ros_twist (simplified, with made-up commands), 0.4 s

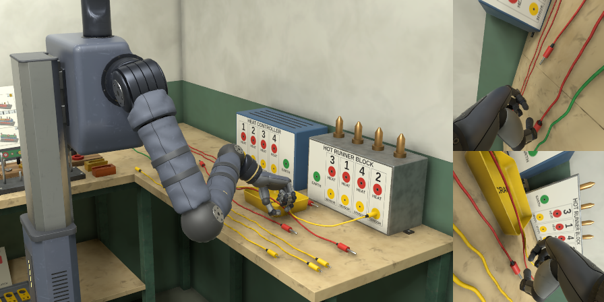R 474 -221 895, 14 -53 -83, 98 18 5, 8, tips 17 31 107, 18 63 108, 6 44 74, -10 40 66, -21 39 60. L 432 519 894, 5 52 -85, -100 5 -3, 8, tips 17 -31 106, 18 -64 108, 6 -43 74, -10 -40 66, -21 -39 60. Base. Camera -402 -1475 1542, 46 84 -29, 87 -49 0

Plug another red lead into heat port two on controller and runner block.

right_twist: {linear: {x: 0.002, y: 0.023, z: -0.010}, angular: {x: 0.07, y: 0.11, z: -0.24}}
right_gripper: {position: 0.008}
right_thumb: {thumb_x: 0.000, thumb_y: 0.000, thumb_z: 0.000}
right_index: {index_x: 0.000, index_y: 0.000, index_z: 0.000}
right_middle: {middle_x: 0.000, middle_y: 0.000, middle_z: 0.000}
right_ring: {ring_x: 0.000, ring_y: 0.000, ring_z: 0.000}
right_little: {little_x: 0.000, little_y: 0.000, little_z: 0.000}
left_twist: {linear: {x: -0.014, y: 0.042, z: -0.009}, angular: {x: -0.03, y: 0.06, z: 0.25}}
left_gripper: {position: 0.008}
left_thumb: {thumb_x: 0.000, thumb_y: 0.000, thumb_z: 0.000}
left_index: {index_x: 0.000, index_y: 0.000, index_z: 0.000}
left_middle: {middle_x: 0.000, middle_y: 0.000, middle_z: 0.000}
left_ring: {ring_x: 0.000, ring_y: 0.000, ring_z: 0.000}
left_little: {little_x: 0.000, little_y: 0.000, little_z: 0.000}
cmd_vel: {linear: {x: 0.000, y: 0.000}, angular: {z: 0.000}}
